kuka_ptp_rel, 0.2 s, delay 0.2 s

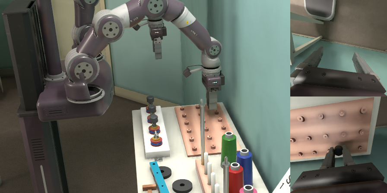R joints -10 40 17 82 0 40 7, 513 -111 42, 0 0 -100, -5 100 0, 27. L joints 23 7 26 111 0 36 -23, 358 315 120, 0 0 -100, 0 100 0, 94. Torso joints 666. Base. Camera 199 -1622 776, 4 91 -41, 99 -8 -7

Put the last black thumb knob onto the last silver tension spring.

R: PTP_REL {A1 3.45, A2 -6.90, A3 2.48, A4 7.90, A5 -0.41, A6 -3.46, A7 -8.30}
R: GRIP(20.9)
